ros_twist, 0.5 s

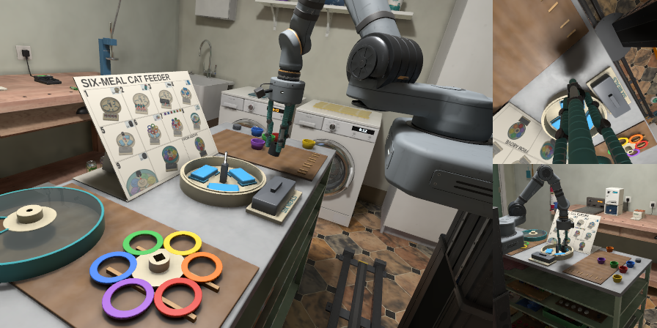R 445 -154 122, 0 -1 -100, -100 -6 0, 37. Base. Camera 211 685 409, 33 -86 -39, -90 -41 13

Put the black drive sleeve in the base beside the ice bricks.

twist: {linear: {x: 0.151, y: 0.203, z: 0.079}, angular: {x: 0.00, y: 0.00, z: -0.12}}
gripper: {position: 0.028}
cmd_vel: {linear: {x: 0.000, y: 0.000}, angular: {z: 0.000}}
